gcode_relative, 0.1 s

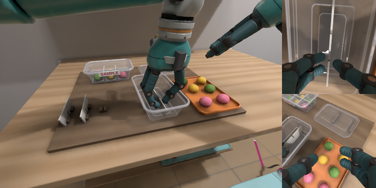R 452 -291 144, 52 36 -78, 57 -82 1, 37, tips 0 -27 146, 12 26 147, -12 26 147. L 410 -129 43, 4 5 -100, 4 -100 -4, 12, tips 0 15 146, 12 -14 147, -12 -14 146. Base. Head -14 36. Camera 192 -22 232, 78 -20 -59, -25 -97 0

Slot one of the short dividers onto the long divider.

T1 G91 G1 X0.0 Y0.0 Z0.0 A0.0 B0.0 C0.0 S36.8
T2 G91 G1 X0.0 Y0.0 Z11.0 A0.0 B0.0 C0.0 S12.0
